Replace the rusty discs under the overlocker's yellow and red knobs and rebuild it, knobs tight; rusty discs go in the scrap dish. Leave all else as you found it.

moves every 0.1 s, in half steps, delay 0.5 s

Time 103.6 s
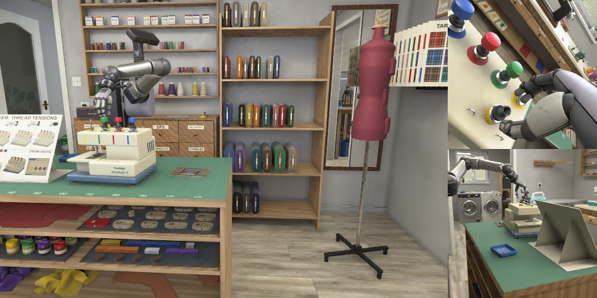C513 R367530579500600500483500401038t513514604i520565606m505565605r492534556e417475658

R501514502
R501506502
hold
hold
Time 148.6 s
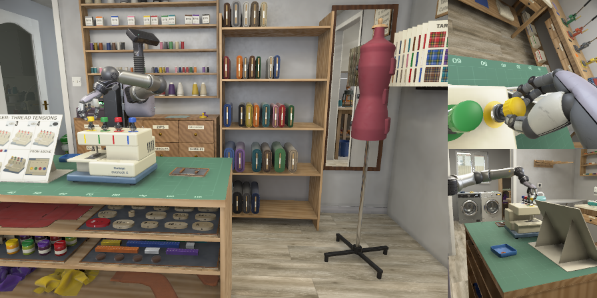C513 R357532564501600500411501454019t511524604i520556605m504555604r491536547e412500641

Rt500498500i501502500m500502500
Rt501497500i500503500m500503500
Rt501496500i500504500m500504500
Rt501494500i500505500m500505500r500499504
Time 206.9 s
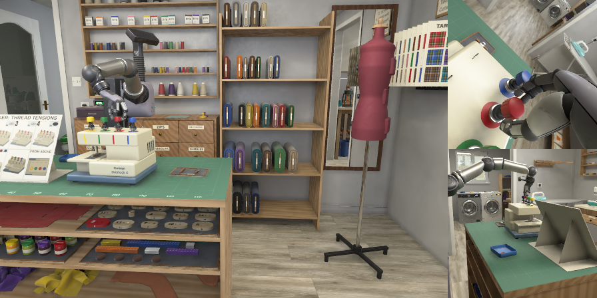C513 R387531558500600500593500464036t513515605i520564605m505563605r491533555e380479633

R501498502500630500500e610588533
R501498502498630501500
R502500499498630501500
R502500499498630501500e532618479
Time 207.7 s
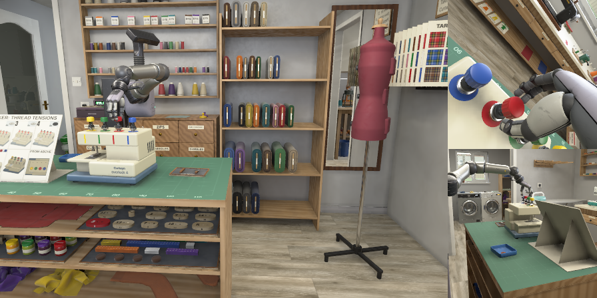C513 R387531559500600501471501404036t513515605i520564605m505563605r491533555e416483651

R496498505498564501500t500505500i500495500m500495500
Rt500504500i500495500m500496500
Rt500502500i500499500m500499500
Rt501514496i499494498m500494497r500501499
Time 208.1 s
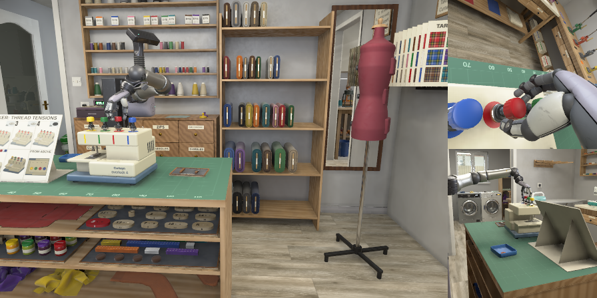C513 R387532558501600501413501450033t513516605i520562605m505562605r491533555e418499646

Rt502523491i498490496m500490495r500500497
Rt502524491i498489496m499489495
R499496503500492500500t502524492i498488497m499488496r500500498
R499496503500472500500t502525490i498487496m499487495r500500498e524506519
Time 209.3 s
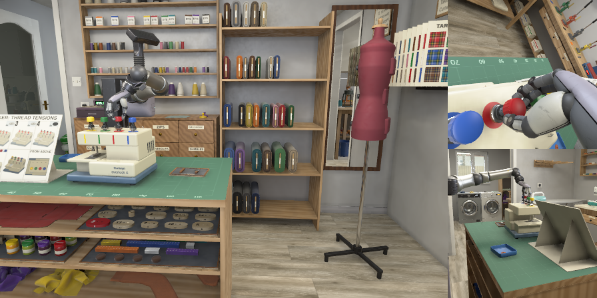C513 R387532558501600501412501452019t513523604i520555605m504555605r491534550e415501643

R497496504496374502500t500515496i499493498m500493498
R499496503496372502500t500516495i499492498m500492497
R499496503498372501500e384468446
R499496503498372501500
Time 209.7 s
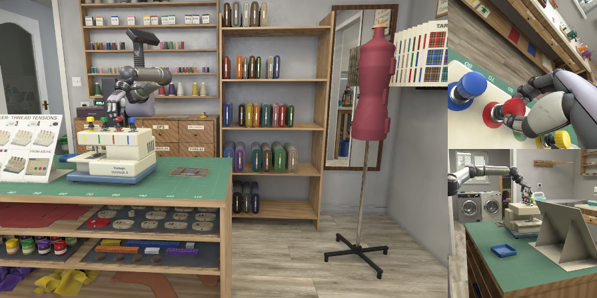C513 R387532558501600501466501406020t513523604i520555605m506555605r491535548e419488651

R499496503498372501500
R499496503500372500500
R499496503500378500500t500515496i499493498m500493498
R499496503500396500500
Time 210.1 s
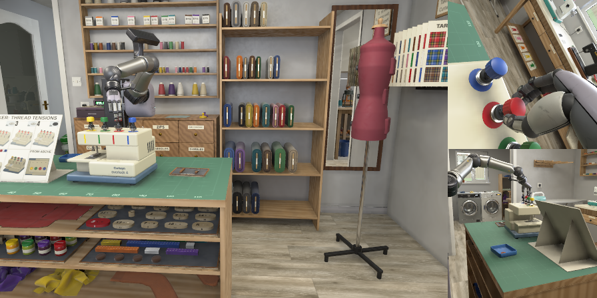C513 R387532559500600501538501407020t513523604i520555605m505555605r491536547e403472648

R499496503500422500500t500509498i500496499m500496499
R500496504500454500500t499502500i500499500m500499500
Rt499499500i500501500m500501500
Rt499498500i499502500m500503500
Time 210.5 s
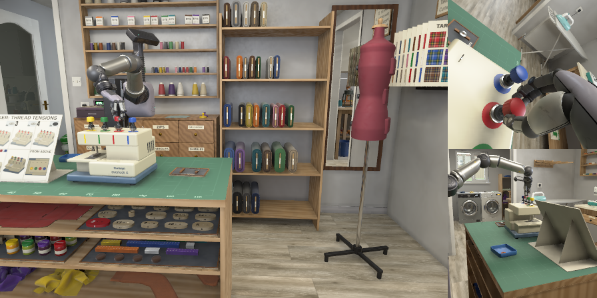C513 R387532558500600500590500457020t513523604i520555605m505555605r491536547e385473638

R498498505t499497499i500503499m500504499
Rt499495500i500506500m500506500r500499501
Rt499495500i500506500m500506500r500499504
Rr500499504
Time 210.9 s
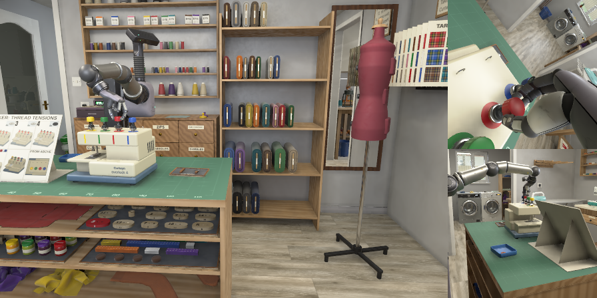C513 R387532558501600500600499498022t514521605i520556606m505555606r491536547e373486629

Rt500499500r500499505
Rr500499504
R502498504498504501500r500499504
R501498502498516501500e521480509
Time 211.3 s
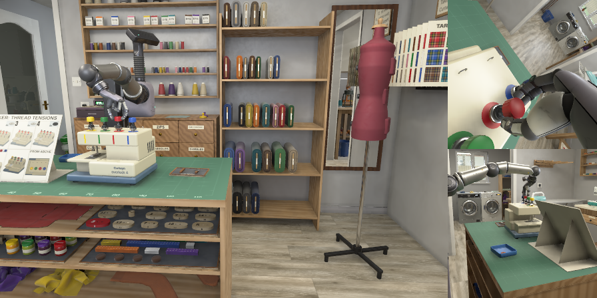C513 R387531558501600500600499500031t513517604i520561605m505561605r491535548e372487629

R502498504500538500500
R502498504500572500500
R502498504500600500500
R501496506501618502500e593430566
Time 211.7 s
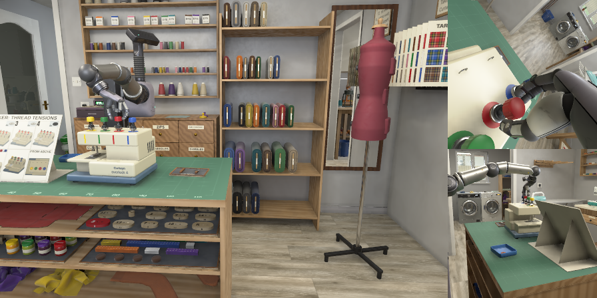C513 R387531558501600500600499499036t513515605i520563605m505564605r491534554e372487629

R501498506501626502500
R500498504501630502500
R499500503500630500500e615506560
R499500503498630501500
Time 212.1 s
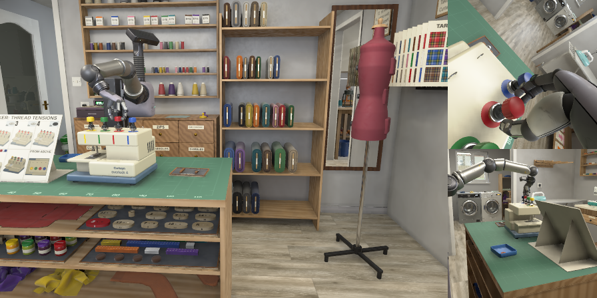C513 R387532558501600500596499473036t513515605i520563605m505564605r491534555e377480632

R501500502498630501500
R501498502498630501500e607598528
R503498501497630499500
R503498501497630499500
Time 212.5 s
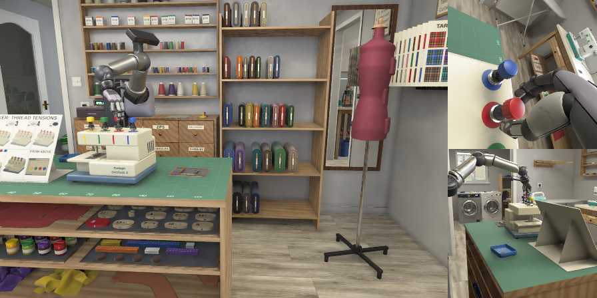C513 R387531558500600501554501416036t513515605i520563605m505564605r491534555e394470643

R501500502498630501500e521612471
R498500501500632500500
R496500502498628501500t500505500i500495500m500495500
R496498502498610501500
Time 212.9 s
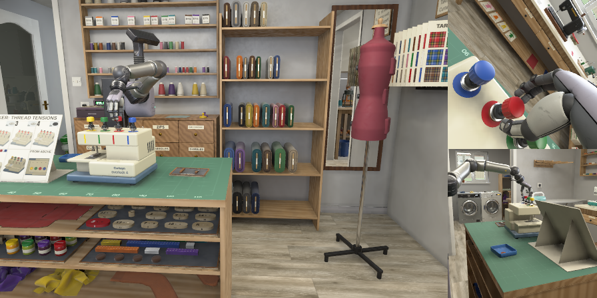C513 R387531559500600501481501402036t513515605i520563605m505564605r491534555e413479651

R496496505498584501500t500505500i500495500m500495500
R496496505498550501500t500504500i500495500m500495500
R498498505500524500500t499504500
Rt500506499m500498499
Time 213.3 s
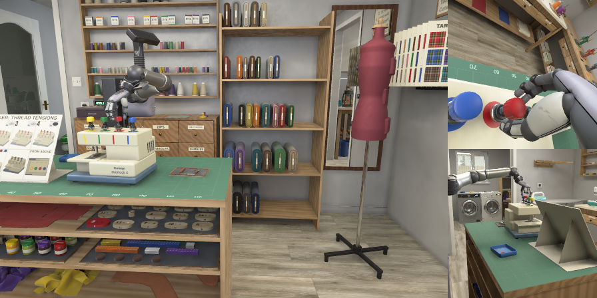C513 R388532558501600501419501441036t513515605i520563605m505564605r491534555e419497648

Rt501518495i499493498m500493497r500500498
Rt503528488i498487495m500488494
Rt503527489r500500497
R498496501499484498500t504527489i498485495m500487495e513508511
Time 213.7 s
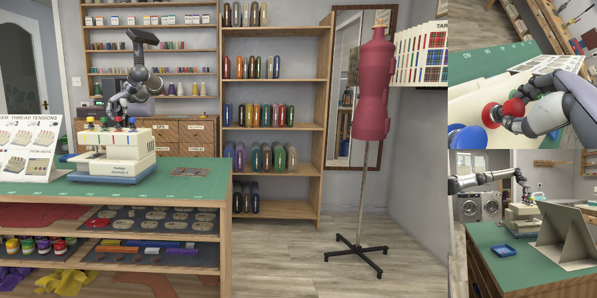C513 R387531558500600500402500483024t513520605i520557605m505557605r491534555e410501639

R498496501500462500500r500500498
R498496501498430501500r500500498
R498498501498402501500t503524491i499488497m499489496r500500498
R499498503498384501500t503520493i499491497m499492497r500500498e551452564
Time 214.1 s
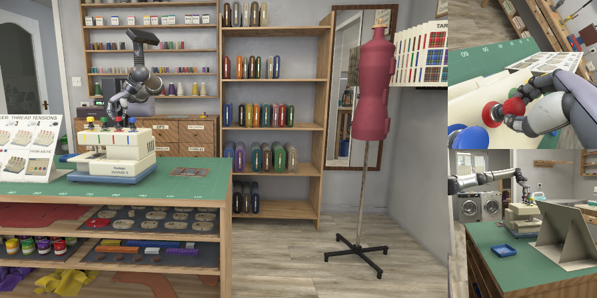C513 R387532559500600500401500485019t512524604i520556605m505555604r491534554e409501638

R499496503498376501500t502516495i499493498m500494498r500501498e526430550
R499496503498374501500t502511497i499494499m500496499r500501498
R498496501498374501500t501509498i499495499m500497499r500501498
R499496503498374501500t501508498e428382497
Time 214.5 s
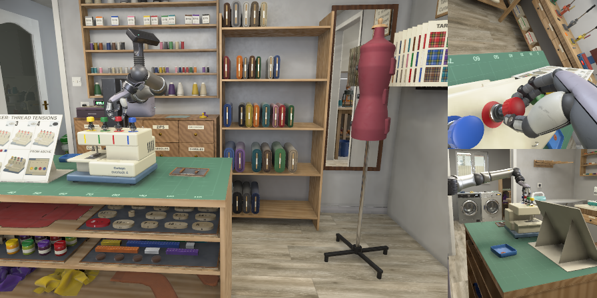C513 R387532559500600501408501460019t512523604i520555605m505555605r491534551e414501642

R499498503498374501500r500501499
R499498503498374501500t501510498
R499498503498372501500t501513497i499493498m500495499r500501499e384452454
R501496502497372499500t501514496i499492497m500495498
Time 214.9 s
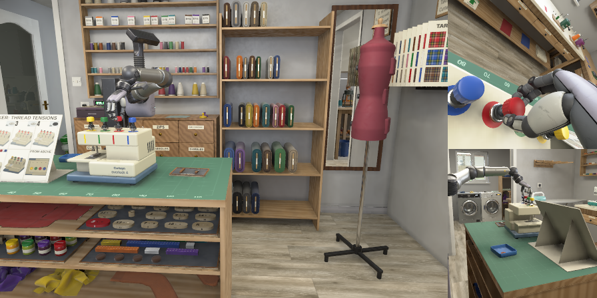C513 R387531559501600501457501410020t513523604i520556605m505555605r491535549e419491651

R501496502497372499500
R502498504497372499500t500513496
R500496504497374499500t500516495i499491498m500494498e405566430
R500496504498388501500t501519493i499490497m500493497
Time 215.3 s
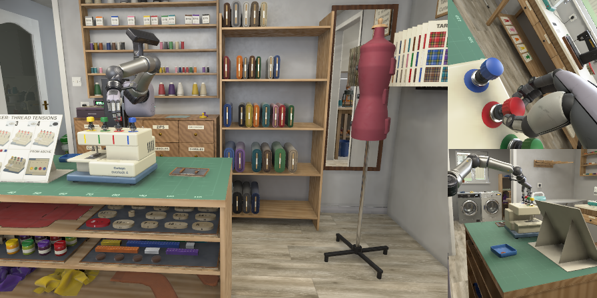C513 R387532558500600501527501404020t513522605i519556605m505555605r491536547e405472649

R499500503500406500500t502520493i499489497m500492497
R500498504500436500500t501519494i499489497
R498494505t501518494
R501490506
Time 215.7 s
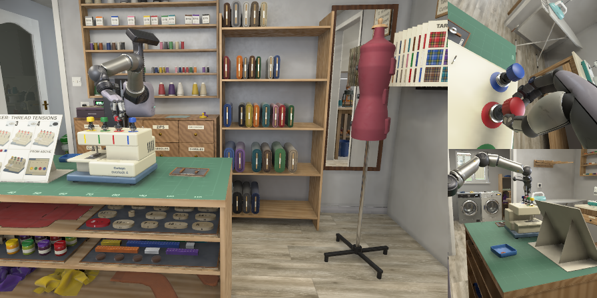C513 R387531558500600500586500448020t513522604i519556605m505554605r491536547e386471639

Rt501516495i499490497m500493498
hold
Rt502515496i499491498m500494498
Rt502514496
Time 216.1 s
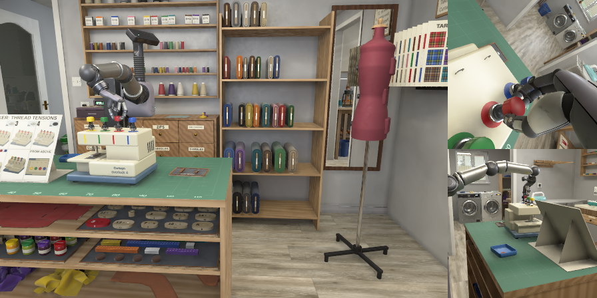C513 R387531558500600500600500497019t513523604i520556605m505554605r491536547e374485630

Rt502513497i498492498
Rt502512497i498493498m501495498
Rt502511497m501496498
Rt501510498i499494498
